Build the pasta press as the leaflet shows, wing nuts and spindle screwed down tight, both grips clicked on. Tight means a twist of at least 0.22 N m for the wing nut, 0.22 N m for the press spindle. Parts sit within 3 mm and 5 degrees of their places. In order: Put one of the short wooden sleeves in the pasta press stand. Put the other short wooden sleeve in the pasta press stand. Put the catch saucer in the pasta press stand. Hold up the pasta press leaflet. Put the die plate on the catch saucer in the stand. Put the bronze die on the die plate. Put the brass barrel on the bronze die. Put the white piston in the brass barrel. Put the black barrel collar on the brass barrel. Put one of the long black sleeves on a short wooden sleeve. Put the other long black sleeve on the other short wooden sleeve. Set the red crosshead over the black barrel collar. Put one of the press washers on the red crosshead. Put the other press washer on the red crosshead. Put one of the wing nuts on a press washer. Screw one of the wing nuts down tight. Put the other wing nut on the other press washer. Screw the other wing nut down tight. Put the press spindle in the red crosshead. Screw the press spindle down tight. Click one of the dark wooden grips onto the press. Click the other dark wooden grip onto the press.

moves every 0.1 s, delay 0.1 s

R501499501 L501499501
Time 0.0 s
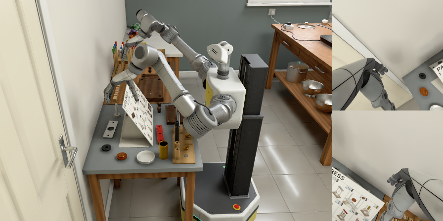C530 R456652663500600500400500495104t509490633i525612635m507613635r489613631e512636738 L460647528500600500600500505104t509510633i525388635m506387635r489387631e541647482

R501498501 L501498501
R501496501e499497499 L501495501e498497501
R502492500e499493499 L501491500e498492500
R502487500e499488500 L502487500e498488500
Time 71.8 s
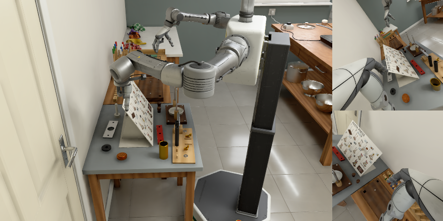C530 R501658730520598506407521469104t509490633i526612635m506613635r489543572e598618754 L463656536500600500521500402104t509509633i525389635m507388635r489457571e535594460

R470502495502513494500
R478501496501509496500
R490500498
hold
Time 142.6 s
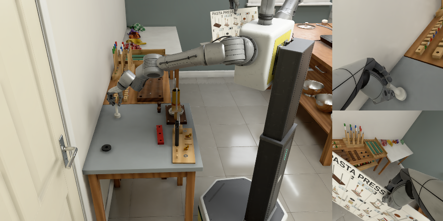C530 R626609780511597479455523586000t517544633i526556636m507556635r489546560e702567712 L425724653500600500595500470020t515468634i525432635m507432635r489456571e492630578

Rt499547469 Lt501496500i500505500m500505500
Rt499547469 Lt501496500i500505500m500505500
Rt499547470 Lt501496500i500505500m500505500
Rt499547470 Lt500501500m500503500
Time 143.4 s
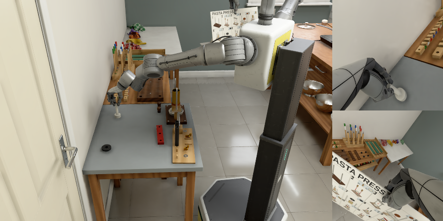C530 R626609780511597479455523586000t517544633i526556636m507556635r489546560e702567712 L425724653500600500595500470008t516463634i526439636m507439635r489456570e492630578

Rt499547470 L501497498t501484495i498509497m499508497r500500497
Rt499547470 L502492498t501484495r500500497
Rt499547470 L506486498t501484495r500500497
Rt499547470 L514482499500499500500t501484495r500499497e493482495
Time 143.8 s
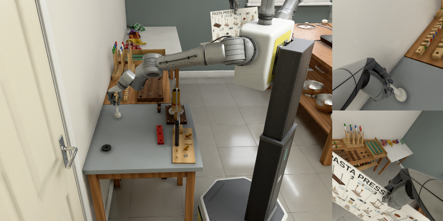C530 R626609780511597479455523586000t517544633i526556636m507556635r489546560e702567712 L425723653500600500595500470007t517462634i526438636m506440635r489456566e491629578

Rt499547470 L524478500t501484494r500499497
Rt499547470 L535473500500499500500t501484494i498510496r500499497
Rt499547470 L542470499500498499500t501484494r500499497
Rt499547470 L546468500499497499500t501485495
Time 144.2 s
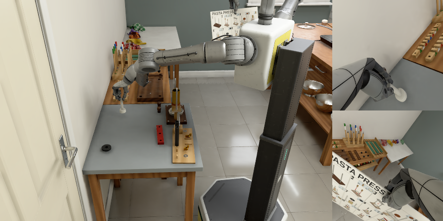C530 R626609780511597479455523586000t517544633i526556636m507556635r489546560e702566712 L436713653499600501596501471006t517462634i526438636m506440635r489455562e487620572

Rt499547470 L547467501t501484495r500499499e495473494
Rt499547470 L547467501499498499500t501484495r500499499e496476500
Rt499547470 L546467501500497499500t501484495e498476501
Rt499547470e499507504 L547468501500497499500t501484495m500506497
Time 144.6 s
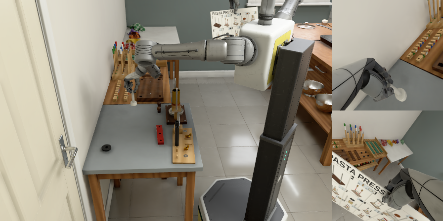C530 R627609780511597479455523586000t517544633i526556636m507556635r489546560e702567712 L455700654499600500597501475007t516462634i526439635m506440635r489454560e484609567

Rt499547470 L546467500499497499500t501484494
Rt499547470 L547468499499497499500t501484494
Rt499547470 L547466501499497499500t501484494e502480511
Rt499547470 L548467501499497499500t501484495e504480515
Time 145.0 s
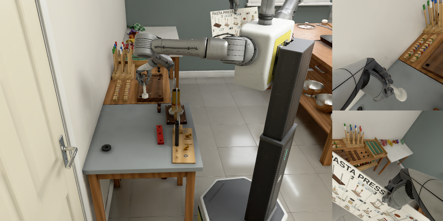C530 R626609780511597479455523586000t517544633i526556636m507556635r489546560e702567712 L474687655499600501598501479006t517462634i526439635m506440635r489454560e484601568

Rt499547470 L548468502499497499500t500484495e505480518
Rt499547470 L548469501499497500500t500484495e505483518
Rt499547470 L550473501t500484494e508486523
Rt499547470 L553482501499498499500t500484494e510492528
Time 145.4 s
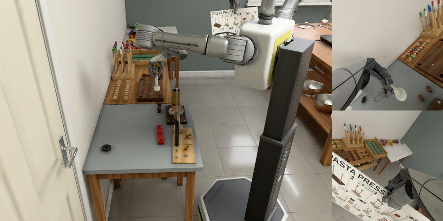C530 R627609780511597479455523586000t517544633i526556636m507556635r489546560e702566712 L494674656499600501599501483007t516462634i526439635m506440635r489454560e485593573

Rt499547470 L555490501499497499500t500484494e511498531
Rt499547470 L554496501t500484494e514503535
Rt499547470 L548504500499498500500t500484494e513509532
Rt499547470 L533509501t500484495e511511525
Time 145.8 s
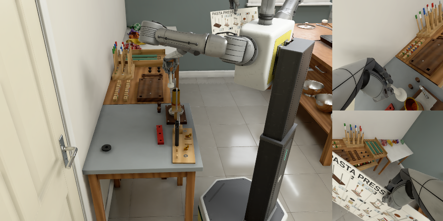C530 R627609780511597479455523586000t517544633i526556636m507556635r489546560e702567712 L515671657499600500599501486006t517462634i526439635m506440635r489454560e489592584

Rt499547470e499508504 L518512499t500484495e507510514
Rt499547470 L507507498500500499500t500484495
Rt499547470 Lt500484494
Rt499547470 Lt500484494
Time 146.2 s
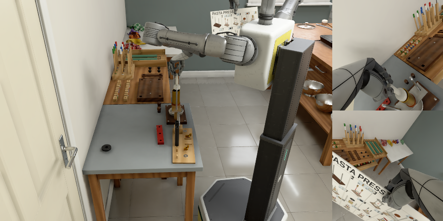C530 R626609780511597479455523586000t517544633i526556636m507556635r489546560e702567712 L522674658500600500599500487007t516462634i526439635m506440635r489454560e492595591

Rt499547470 Lt500484494
Rt499547470 Lt500484494
Rt499547470 Lt500484495
Rt499547470 L500500499t500484495
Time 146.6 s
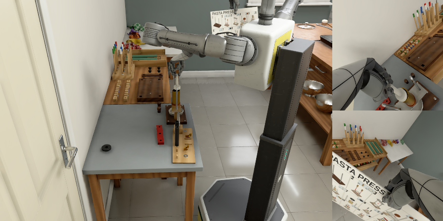C530 R627609780511597479455523586000t517544633i526556636m507556635r489546560e702567712 L522674658500600500599500487006t517462634i526439635m506440635r489454560e492595591

Rt499547470 L499501499501500502500t500484495
Rt499547470 L499502498t500484494
Rt499547470 L499503498501500503500t500484494
Rt499547470 L499505498t500484494
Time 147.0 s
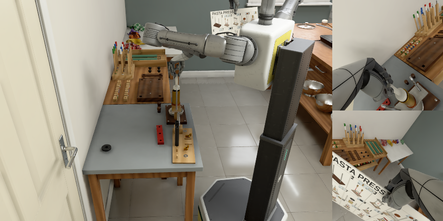C530 R626609780511597479455523586000t517544633i526556636m507556635r489546560e702567712 L522675658498600501599502487007t517462634i526439635m506440635r489454560e493596591

Rt499547470 L500508498t499484495
Rt499547470 L500510498t499484495i498510496
Rt499547470 L500511498t499484495
Rt499547470 L500511498t499484494
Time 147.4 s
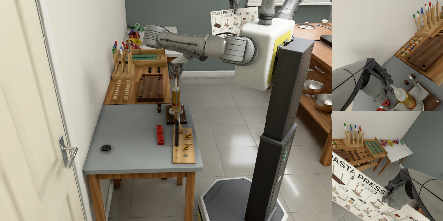C530 R627609780511597479455523586000t517544633i526556636m507556635r489546560e702567712 L521679658496600501599504487007t516462634i526439635m506440635r489454560e493598592

Rt499547470 L501511498t499484494
Rt499547470 L501507499t499484494
Rt499547470 Lt499484495
Rt499547470 Lt499484495
